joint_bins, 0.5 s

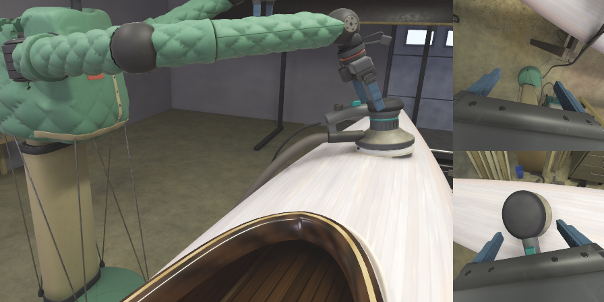R joints 98 19 -90 61 -97 70 -161, 1090 -51 1247, 44 13 -89, 40 -91 6, 110. L joints 127 45 -102 105 -62 98 -121, 697 199 1428, 0 0 -100, 0 -100 0, 110. Torso joints 769. Camera 1159 -1137 1461, -38 86 -33, 91 41 1

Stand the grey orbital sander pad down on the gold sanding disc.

145 137 135 145 135 147 134 255 128 128 128 127 128 128 127 255 128
